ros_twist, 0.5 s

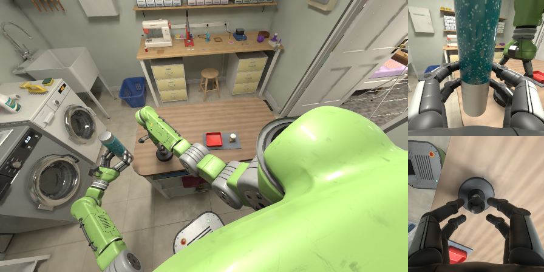R 597 -70 113, 0 0 -100, 100 8 0, 40, tips 18 -28 147, 18 28 146, -18 28 146, -18 -28 146. L 612 121 201, 70 -71 0, -71 -70 0, 51, tips 18 32 146, 18 -34 146, -18 -35 146, -18 32 146. Base. Head -34 54. Camera 96 -40 816, 48 -33 -81, -56 -83 0

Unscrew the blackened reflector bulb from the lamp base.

right_twist: {linear: {x: 0.000, y: 0.000, z: -0.035}, angular: {x: 0.00, y: 0.00, z: 0.00}}
right_gripper: {position: 0.037}
right_thumb: {thumb_x: 0.000, thumb_y: -0.004, thumb_z: 0.002}
right_index: {index_x: 0.000, index_y: 0.005, index_z: 0.002}
right_middle: {middle_x: 0.000, middle_y: 0.005, middle_z: 0.002}
right_ring: {ring_x: 0.000, ring_y: -0.005, ring_z: 0.002}
left_twist: {linear: {x: 0.000, y: 0.000, z: 0.000}, angular: {x: 0.00, y: 0.00, z: 0.00}}
left_gripper: {position: 0.036}
left_thumb: {thumb_x: 0.000, thumb_y: 0.000, thumb_z: 0.000}
left_index: {index_x: 0.000, index_y: 0.000, index_z: 0.000}
left_middle: {middle_x: 0.000, middle_y: 0.000, middle_z: 0.000}
left_ring: {ring_x: 0.000, ring_y: 0.000, ring_z: 0.000}
cmd_vel: {linear: {x: 0.000, y: 0.000}, angular: {z: 0.000}}
head: {pan: 0.00, tilt: 0.00}
